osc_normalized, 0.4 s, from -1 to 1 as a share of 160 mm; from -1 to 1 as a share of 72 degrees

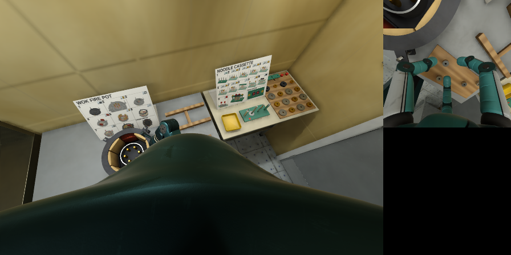R 312 154 167, 12 3 -99, 55 -84 4, 47, tips 0 -32 153, 28 16 152, -28 16 152. Base. Camera 89 -2 911, 41 -1 -91, -2 -100 0

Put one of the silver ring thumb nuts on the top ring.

[-0.101, -0.270, -0.221, -0.008, 0.082, -0.176, 0.35, 0.000, 0.000, 0.000, 0.000, 0.000, 0.000, 0.000, 0.000, 0.000, 0.000, 0.000, 0.000]
